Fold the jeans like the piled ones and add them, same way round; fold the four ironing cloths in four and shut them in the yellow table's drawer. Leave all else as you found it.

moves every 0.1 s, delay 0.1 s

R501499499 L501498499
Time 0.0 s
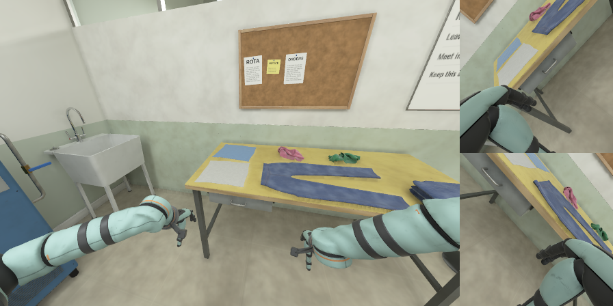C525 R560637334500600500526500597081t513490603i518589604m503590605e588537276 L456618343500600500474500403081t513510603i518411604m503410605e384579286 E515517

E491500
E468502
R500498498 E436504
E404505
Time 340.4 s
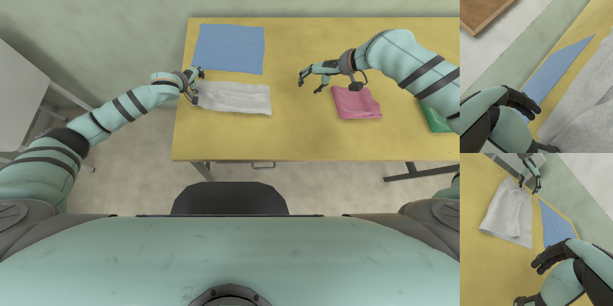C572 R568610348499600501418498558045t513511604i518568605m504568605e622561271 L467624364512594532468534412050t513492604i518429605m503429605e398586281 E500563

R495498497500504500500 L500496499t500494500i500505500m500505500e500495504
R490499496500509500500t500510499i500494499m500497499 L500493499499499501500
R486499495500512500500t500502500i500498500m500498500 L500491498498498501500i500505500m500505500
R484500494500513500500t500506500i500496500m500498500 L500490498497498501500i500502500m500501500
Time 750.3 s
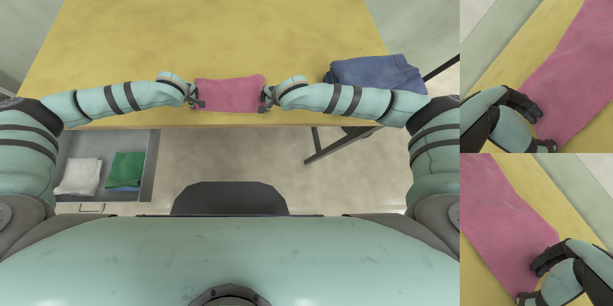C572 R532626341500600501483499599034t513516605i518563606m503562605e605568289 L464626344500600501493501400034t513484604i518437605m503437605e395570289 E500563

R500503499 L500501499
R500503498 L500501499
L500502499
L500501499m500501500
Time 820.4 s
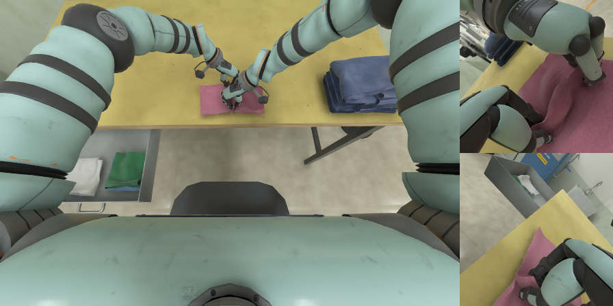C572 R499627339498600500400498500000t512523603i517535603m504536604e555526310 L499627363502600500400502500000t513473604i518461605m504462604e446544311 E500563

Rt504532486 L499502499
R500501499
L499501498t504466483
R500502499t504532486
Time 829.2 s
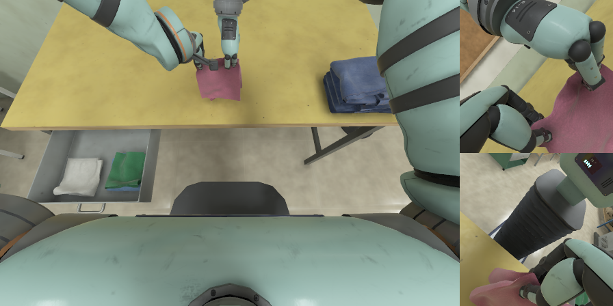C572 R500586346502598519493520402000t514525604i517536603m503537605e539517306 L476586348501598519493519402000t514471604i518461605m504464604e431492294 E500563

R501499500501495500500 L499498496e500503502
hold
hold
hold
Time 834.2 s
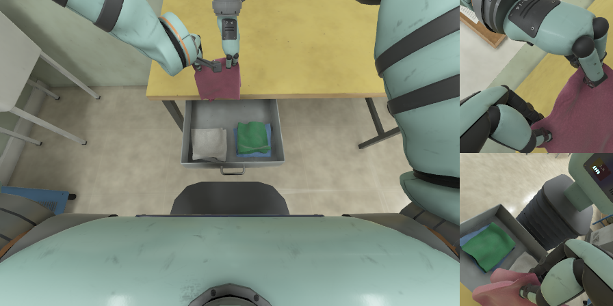C572 R500586347500598521501521402000t514525604i517536603m503537605e539516306 L476586346500598521500521402000t514471604i518461605m504464604e431493294 E500563

B499519500
B499511500
hold
hold
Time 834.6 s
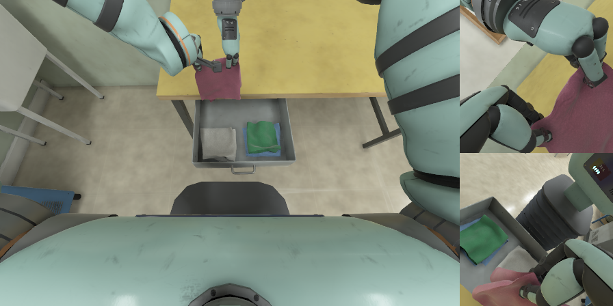C572 R500586347500598521501521402000t514525604i517536603m503537605e540516306 L476586346500598521500521402000t514471604i518461605m504464604e432493294 E500563

hold
hold
hold
hold
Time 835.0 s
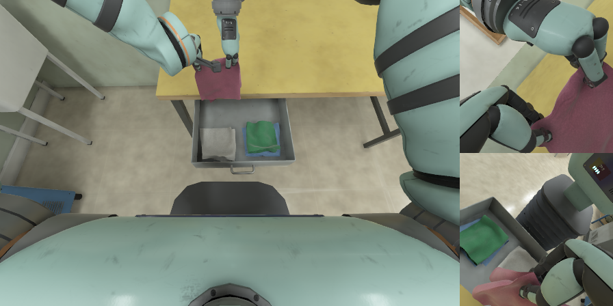C572 R499586347500598521501521402000t514525604i517536603m503537605e538516305 L475586346500598521500521402000t514471604i518461605m504464604e429493294 E500563

hold
hold
hold
hold
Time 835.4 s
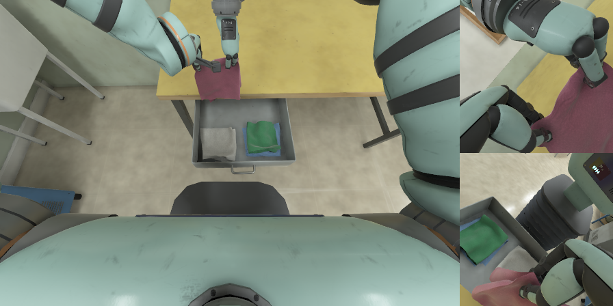C572 R500586347500598521501521402000t514525604i517536603m503537605e538516305 L475586346500598521500521402000t514471604i518461605m504464604e430493294 E500563

R499504496501500500500 L499504497501500500500e494510506
R497510494503500500500 L497511495503500500500e488519511
R497513495504500500500 L497513495503499500500e487524513
R497514495503500500500 L498513495503499500500e487524512
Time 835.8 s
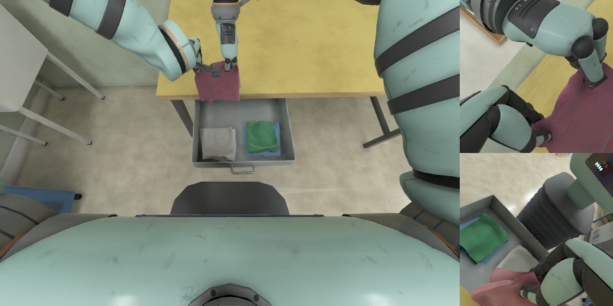C572 R499589346500597523501523403000t514525604i517536603m503537605e539516306 L475589346500597523500523403000t514471604i518461605m504464604e427496296 E500563

R498514495503500500500 L498515495504500499500e488527512
R499515496504500500500 L498516497505500499500e489529512
R500515497505500501500 L499515498505500500500e492529511
R501516498505499501500 L501516498505500500500e492532511
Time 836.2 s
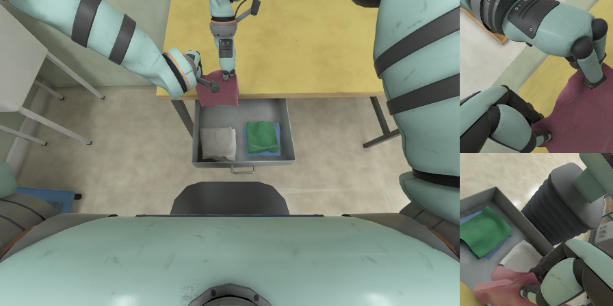C572 R498596345500596528501528404000t514525604i517536603m503537605e539518306 L474596344500596529501529404000t514471604i518461605m504464604e422508301 E500563

R501516500505500500500 L501517500505500500500e492535510
R501516501506500500500 L500516502506500500500e493535508
R501516502506500500500 L500517502506500500500e492535506
R501515502506500500500 L501516501506500500500e492535504
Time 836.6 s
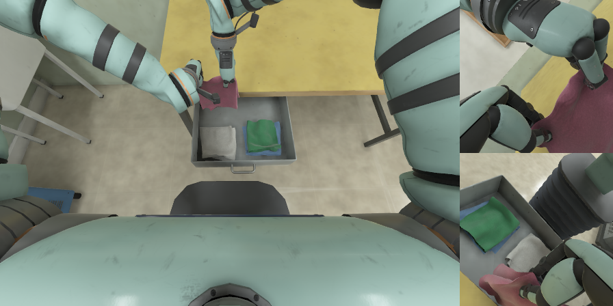C572 R498603344499593536501536407000t514525604i517536603m503537605e540518306 L473603344499593536501536407000t514471604i518461605m504464604e419520305 E500563

R501519500506500500500 L500519500506500500500e492538503
R500517501507500500500 L500518501507500500500e495536502
R501517501507500500500 L501518501507500500500e495536500
R501518500507500500500 L501518501507501500500e494536498
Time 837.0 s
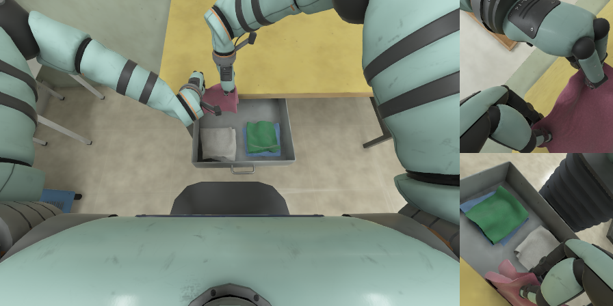C572 R497612347500590544501544410000t514525604i517536603m503537605e539522307 L473612347499590544501544410000t514471604i518460605m504464604e416537307 E500563

R501518499507500500500 L500518500507500500500e495536496
R501517498507500501500 L500518498507500500500e496536494
R501516497505500501500 L501517496506500500500e496532493
R501515493503500500500e500511502 L501515493e495529492
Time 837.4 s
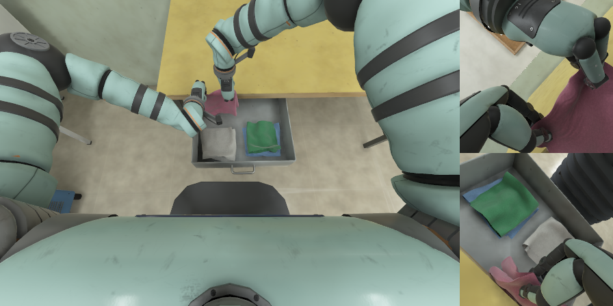C572 R498621347499584553501553416000t514525603i517536603m503537605e538525307 L473620347499585553501553415000t514471604i518461605m504464604e413553305 E500563

R501510488e503507502 L501510488502500500500e492525490
R501505483e503501501 L500506484e491523489
R501504481 L500504481e490521488
R501504481 L501504480e491521488
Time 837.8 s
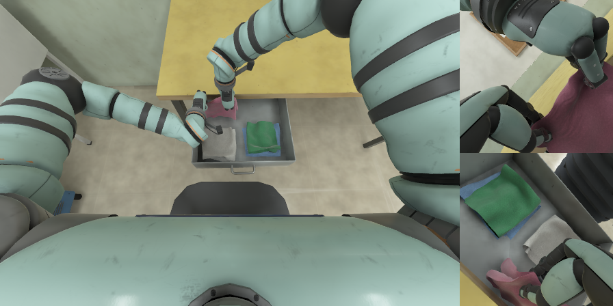C572 R498626343499583556501556417000t514525603i517536603m503537605e539527308 L474626343499583556501556417000t514471604i518461605m504464604e410565300 E500563

R501503482 L501505482e492520488
R501505482 L501505483499501499500e493520487
R501505482499500500500 L501505483e495515490
R501504483498500500500 L501505483498500500500
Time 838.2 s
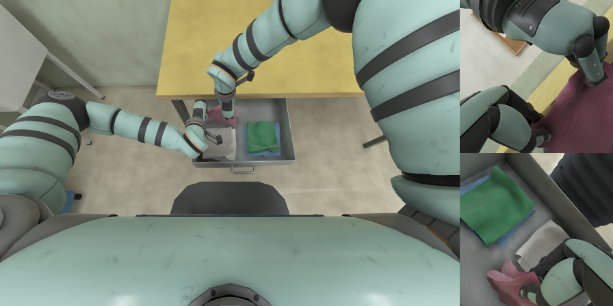C572 R498629335499583556501556417000t514525603i517536603m503537605e538525308 L474628335500583555501555417000t514471604i518461605m504464604e406574295 E500563

R501505484497500500500 L501505483
R501506484497500500500 L501505484498500500500
R500506484497500500500 L501506485497500500500
R500505485496500500500 L501506486496500500500
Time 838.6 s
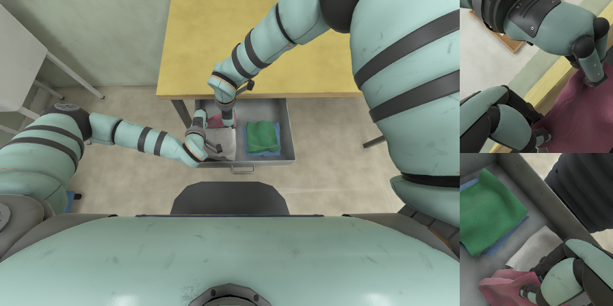C572 R498632328499585553501553415000t514525603i517536603m503537605e537525307 L474631328500585553501553415000t514471604i518461605m504464604e405579291 E500563

R501506486496500500500 L500506486496500500500e501502498
R501506488496500500500 L500505488496500500500
R501503492 L501503493
L501500497
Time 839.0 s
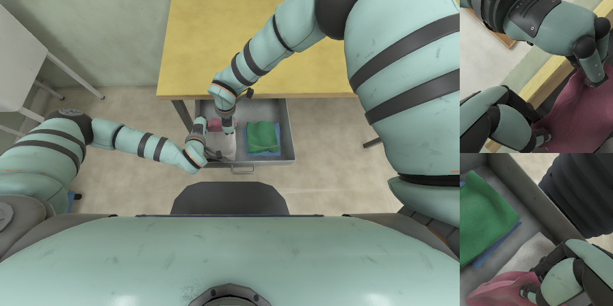C572 R498635322500588548501548412000t514525603i517536603m503537605e537528308 L474635322500588548501548412000t514471604i518461605m504464604e405581290 E500563

hold
hold
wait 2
R501501494498500500500 L501501494498500501500
R501505489496500500500e507511503 L501505489496500501500
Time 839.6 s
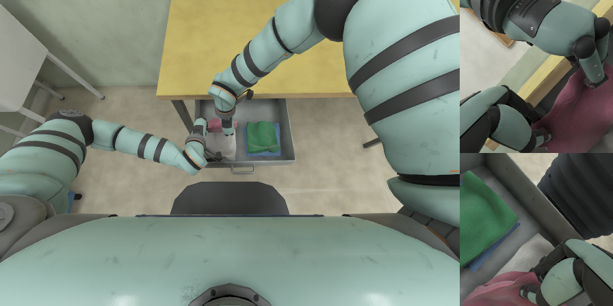C572 R498635322500588547501547412000t514525603i517536603m503537605e537528308 L474635322500588547501547412000t514471604i518461605m504464604e405582290 E500563

R501507488495500500500e511517505 L501507487495500500500
R501508488495500500500 L501508487494500500500
R501509487494500500500 L500509488494500500500
R501509487494500500500 L500509488494500500500
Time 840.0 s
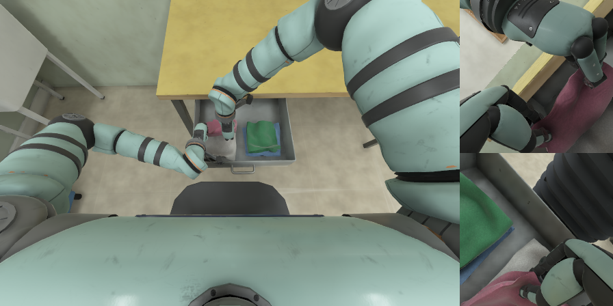C572 R498639317500591541501541409000t514525603i517536603m503537605e540533309 L474639316499591540501540409000t514471604i518461605m504464604e405584288 E500563

R501511488494500500500 L501510488494500500500
R500511489493500500500 L501511489493500500500e502500501
R501512490493500500500e506522501 L501512490493500500500e502498502
R501512491494500501500e508524501 L501512491493500500500e502499501
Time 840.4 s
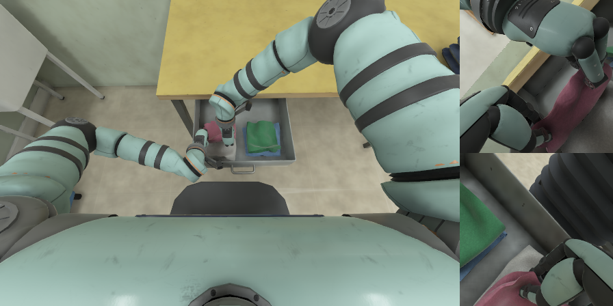C572 R498644311500595531501531405000t514525603i517536603m503537605e541540310 L474644311500595531501531405000t514471604i518461605m504464604e405585287 E500563

R501512493494500501500e506523500 L501512493493500500500e502500501
R501511495494500500500 L500510495494500500500e502499502
R500506497 L500505497
L500500498499500500500
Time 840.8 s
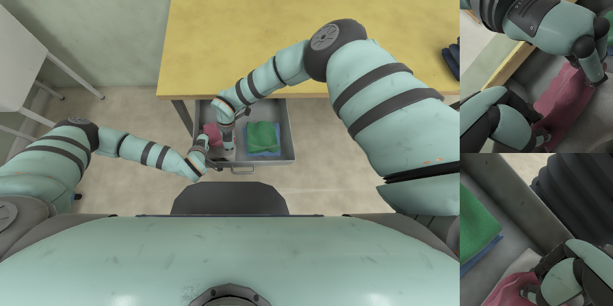C572 R498650308500598522501522402000t514525603i517536603m503537605e543549310 L474650308500598522501522402000t514471604i518460605m504464604e406586287 E500563

hold
R501498499
hold
L501499500
R501499499499500500500t503529488i497484490m501492495 L501499499t503469485i496520488m501507495
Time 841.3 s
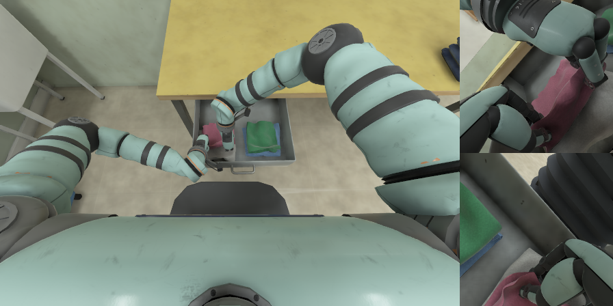C572 R498651308500598521501521402000t514525603i517536603m503537605e543550310 L474651308500598521501521402000t514471604i518460605m504464604e406586287 E500563

R501498498498500500500t501517495i499498498m500503499 L500498498499500500500t501483493i499506496m500496499
R501497496498500500500t499500500i500516502m500520502 L500497497498500500500t499503500i500487501m499480503
R501498496498500500500t499493501i500520502m500520501 L501497496497500500500t499511501i500480502m500478502
R500498497497500500500t499489501i501523501m500518500 L501498496497500500500t499514501i499481500m500480501
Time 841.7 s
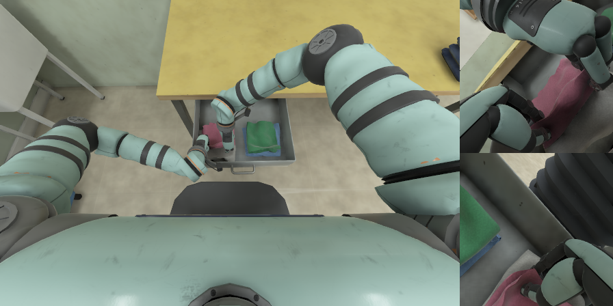C572 R498650307500598518501518402005t513528603i517544604m503547606e543550310 L474651307500598519501519402003t513470603i519455605m503454605e405586287 E500563

R500498497497500500500t500491501i501515500m500511499 L501498497497500500500i499487499
R501498496498500500500i500506500m500505500 L501497497t500505500i499495499m500496499
R501497496498500500500t500499500m500502500 L500497496498500500500t500501500i499499500m500499500
R501497495497500500500 L500498495497500500500
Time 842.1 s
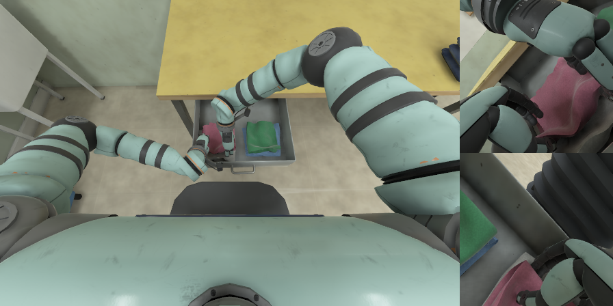C572 R498650306500599515501515401031t513518604i518561605m503561605e543551310 L474650306500599515501515401031t513483605i518439605m503439605e405585287 E500563

R500497494497500500500 L501498495497500500500i500501500
R500497494498500500500 L501497494498500500500
R501498494498500500500 L500497494498500500500
R501498495498500501500 L500497495498500500500
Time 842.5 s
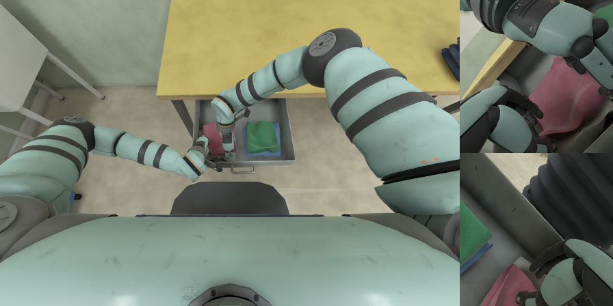C572 R498650304500599511501511401031t513517604i517561605m503561605e544552310 L474650303500599511501511401030t513482605i518439605m503439605e405585287 E500563

R501497495 L501497496
R501497495 L501497496
R500498496 L501498495e501499502
R500498497 L500498496
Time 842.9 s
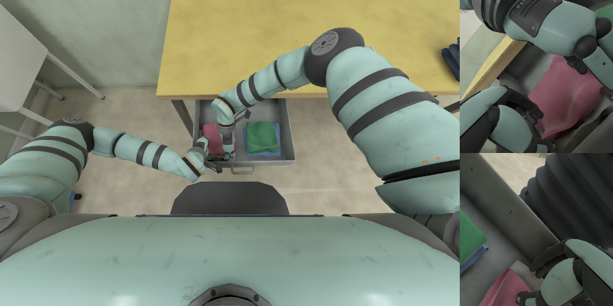C572 R498649302499600509501509400031t513517604i517561605m503561605e544551310 L474649302500600509501509400030t513482605i518440605m503439605e404585287 E500563

R501498498
hold
hold
R501490499 L501490499
R501481499 L501480500
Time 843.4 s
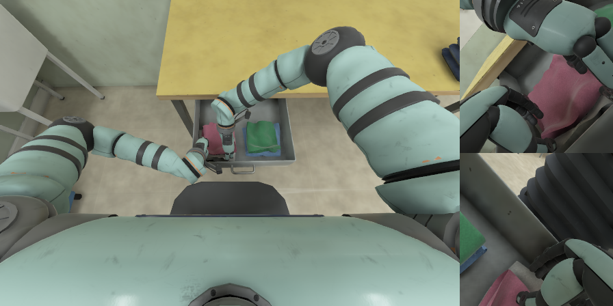C572 R498649302499600509501509400031t513517604i517561605m503561605e544551310 L474649301500600509501509400030t513482605i518440605m503439605e404585287 E500563

R501477501 L501477500
R501476501 L500478501e497490505
R505475503499503500500 L497479503500501501500
R511476505499506500500 L494481504500502501500
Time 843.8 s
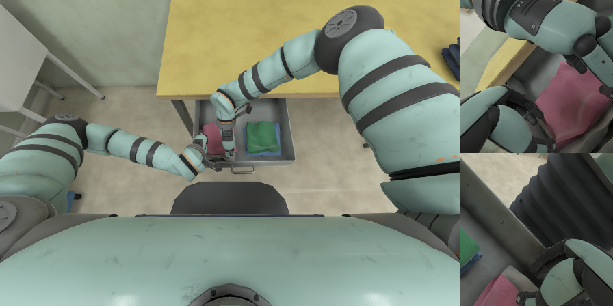C572 R498640302499600509501510400031t513517604i517561605m503561605e546544311 L474640302501600509501509400030t513482605i518440605m503439605e403582288 E500563

R517479506499508500500 L492484505500503500500
R521480507499510500500 L490486505501504500500
R524481508499512499500 L489488505501504500500
R525483508499513500500 L488490505501504500500
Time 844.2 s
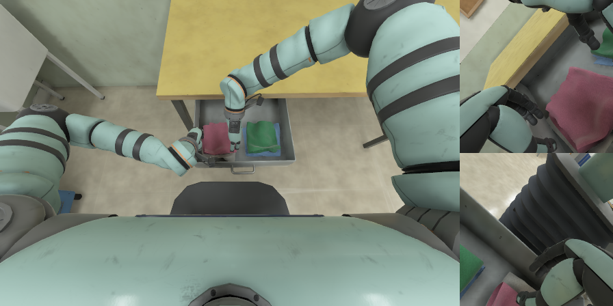C572 R505631305500600508489508401031t513517604i517561605m503561605e556536312 L470633304501600510496510401030t513482605i518440605m503439605e397575289 E500563

R526484508499514500500 L488493505501504500500e487480499
R527485508499514500500 L489496503501504500500e489482499
R527487508499515500500 L489497503501504500500
R526487507499516500500 L489497503501504500500
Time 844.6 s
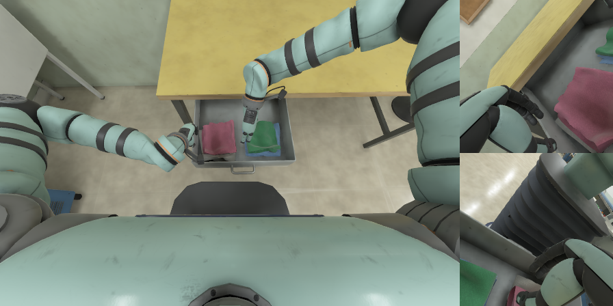C572 R516624309502600507468507405031t513517604i517561605m503561605e571530310 L465630307502599511490511401030t513482605i518440605m503439605e391566288 E500563

R526487507499516500500 L489497502501504500500
R526488507499515500500 L490498502501504500500
R525488506499515500500 L490498502501503500500
R525489506499516501500 L490498502501503500500
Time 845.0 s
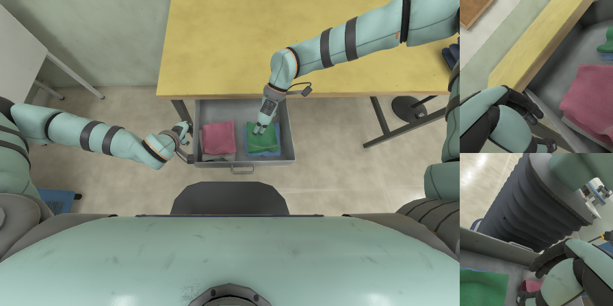C572 R528618313503600505446505416031t513517604i517561605m503561605e585526305 L460630308502599512484513402030t513482605i518440605m503439605e386561285 E500563

R525490506499516501500 L491498501501504500500
R525491506500516500500 L491498501501504500500
R524491506500516500500 L492498502501503500500
R522492506499516501500 L492498501501503500500
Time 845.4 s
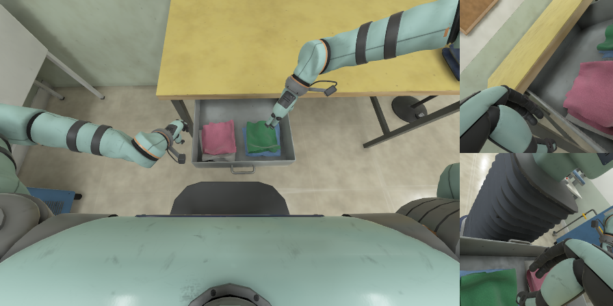C572 R539614316503600503427504432031t513517604i517561605m503561605e597523298 L455630309503599514479514403030t513482605i518440605m503439605e382557281 E500563

R522493505499515501500 L493498501501503500500
R522493504500515500500 L493499501501503500500
R521494504500515500500 L493499501
R519495503500514501500 L494498500501502500500
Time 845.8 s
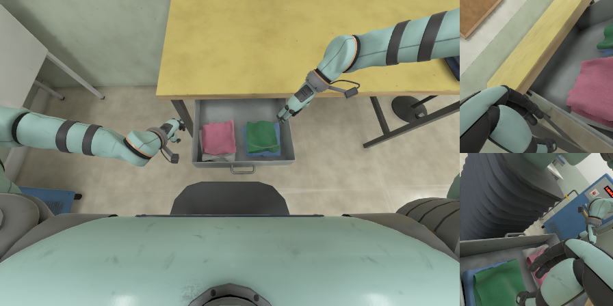C572 R549612318502600502413503452031t513517604i517561605m503561605e606522290 L452629310504599515474515405030t513482605i518440605m503439605e379553279 E500563

R519496503500514501500 L495498500501503500500
R518496503500513500500 L495499500e498493499
R517496502499513500500 L495499500500502500500
R516497502500513501500 L496499500500502499500
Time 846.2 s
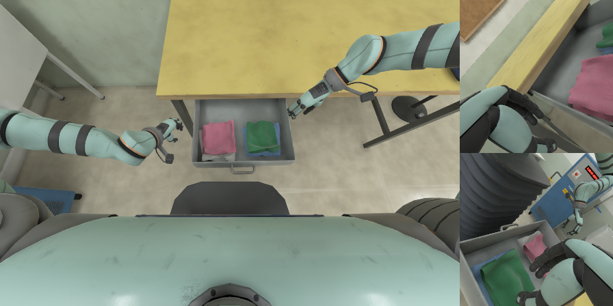C572 R557610320501600501404502472031t513517604i517561605m503561605e613521284 L449629311504599516471516406030t513482605i518440605m503439605e377551277 E500563

R515498502500512501500 L496499499501502499500
R514498502500511500500 L497498499
R513498501500510500500 L497498499500501500500
R511498501500509500500e503497494 L498499499500501500500
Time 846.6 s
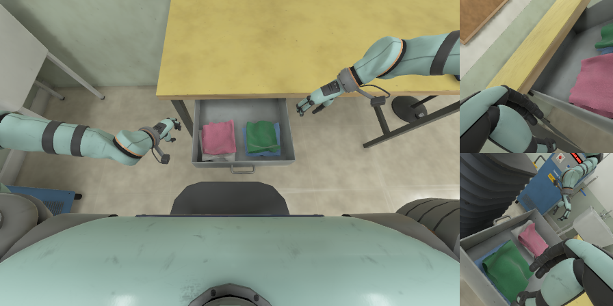C572 R564610322500600500400500490031t513517604i517561605m503561605e617521278 L448629311506599516469517407030t513482605i518440605m503439605e376549275 E500563

R507498500500506500500 L499499499501501500500
hold
hold
hold
